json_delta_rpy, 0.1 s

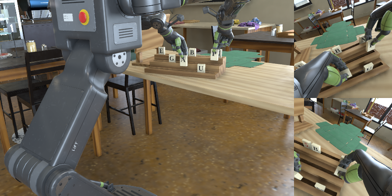R 623 -148 905, -6 34 -94, 99 16 0, 7, tips 15 36 125, 24 58 125, 7 58 126, -9 40 61, -21 39 55. L 545 -17 878, 6 -33 -94, -99 -16 0, 7, tips 15 -35 124, 24 -57 126, 6 -57 125, -10 -40 60, -21 -40 54. Base. Camera -628 -775 1127, 72 62 -32, 64 -77 -4

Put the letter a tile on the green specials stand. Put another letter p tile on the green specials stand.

{"right": {"position": {"x": -5.9, "y": 4.1, "z": 14.4}, "rotation": {"roll": 0.0, "pitch": 0.0, "yaw": -0.8}, "grip": 0.00, "ring": {"ring_x": 0.0, "ring_y": 0.5, "ring_z": -1.5}}, "left": {"position": {"x": -1.2, "y": 2.4, "z": 15.5}, "rotation": {"roll": 0.0, "pitch": 0.0, "yaw": -0.7}, "grip": 0.00, "ring": {"ring_x": 0.1, "ring_y": -0.5, "ring_z": -1.2}}}
